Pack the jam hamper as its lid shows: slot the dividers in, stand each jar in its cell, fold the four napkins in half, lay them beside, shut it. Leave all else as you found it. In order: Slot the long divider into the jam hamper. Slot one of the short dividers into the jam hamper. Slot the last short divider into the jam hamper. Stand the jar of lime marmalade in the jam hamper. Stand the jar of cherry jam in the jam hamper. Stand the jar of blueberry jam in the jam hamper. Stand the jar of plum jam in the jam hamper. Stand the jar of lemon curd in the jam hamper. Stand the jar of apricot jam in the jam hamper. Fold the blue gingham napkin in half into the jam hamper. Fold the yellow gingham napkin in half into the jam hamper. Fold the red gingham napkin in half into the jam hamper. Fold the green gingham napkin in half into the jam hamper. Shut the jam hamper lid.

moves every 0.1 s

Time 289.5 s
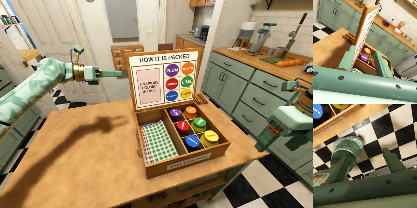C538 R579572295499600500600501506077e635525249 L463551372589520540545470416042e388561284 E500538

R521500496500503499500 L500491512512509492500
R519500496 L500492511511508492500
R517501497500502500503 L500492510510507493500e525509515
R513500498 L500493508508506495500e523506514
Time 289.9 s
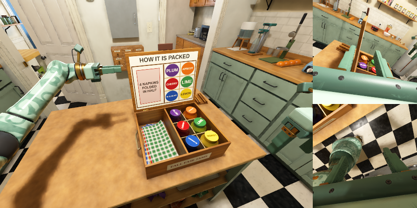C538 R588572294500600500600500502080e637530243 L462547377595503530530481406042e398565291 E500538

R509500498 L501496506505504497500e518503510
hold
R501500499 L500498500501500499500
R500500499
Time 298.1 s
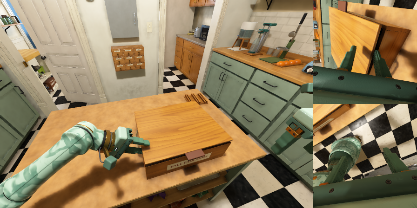C538 R589572294500600500600500502080e637532241 L490601315579557522445582483039e394596261 E500538

L494497498
L495496498501500500500
L496496499
L498497499
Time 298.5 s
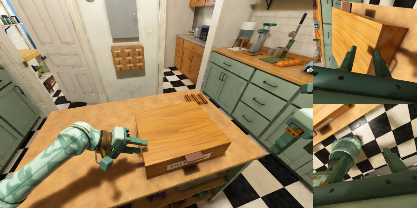C538 R589572294500600500600500502080e637532241 L488600315579557523445582485039e393595260 E500538

hold
hold
hold
L493496498500500500506
L485491497500500500518
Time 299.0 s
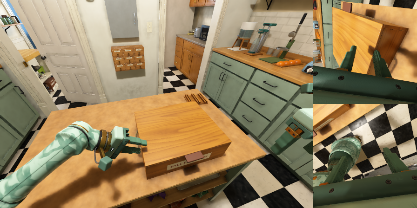C538 R589572294500600500600500502080e637532241 L487599314579557523445582485044e391594259 E500538

L477487497
L472485497500500500515
L469485498
L468486499500500500516e478481486
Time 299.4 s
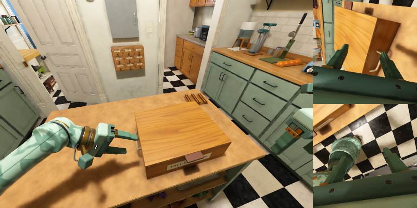C538 R589572294500600500600500502080e637532241 L476594313579557523445582484072e382587255 E500538

L468487500
L469487501500500500516
L468486501
L469487500500501500507
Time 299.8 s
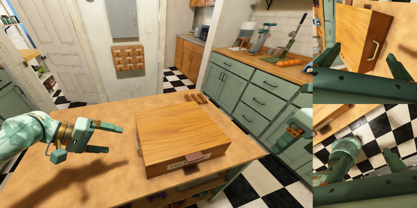C538 R589572294500600500600500502080e637532241 L462588314579557523445582484104e373577249 E500538

L475490500
L483493501
L492496501
L498499500
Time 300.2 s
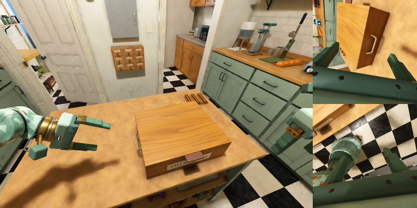C538 R589572294500600500600500502080e637532241 L454585314579557523445582485110e370572245 E500538

hold
hold
hold
hold
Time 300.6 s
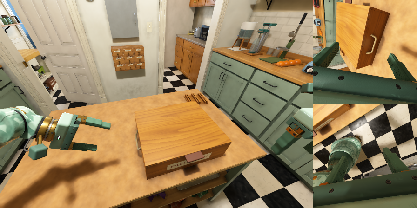C538 R589572294500600500600500502080e637532241 L454585314579557523445582485110e370572245 E500538

hold
hold
hold
hold
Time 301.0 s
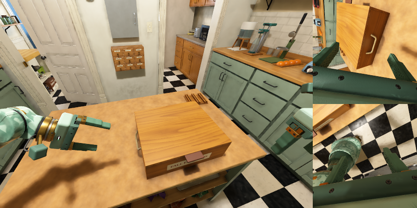C538 R589572294500600500600500502080e637532241 L454585314579557523445582485110e370572245 E500538

done
